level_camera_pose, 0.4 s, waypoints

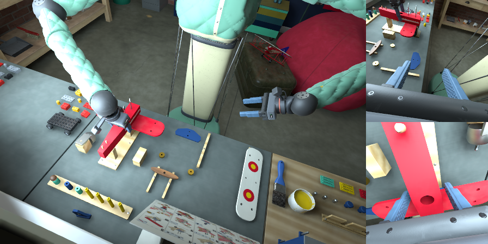R -208 740 539, 8 97 24, -94 0 34, 73. L 307 603 568, -81 50 30, 35 0 94, 68. Base. Camera 854, 7 78 62, 100 -9 0
R448685385508597524406500534073 L577651392419550530535500594068 B500500500

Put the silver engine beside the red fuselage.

R448679385508597524406500534075
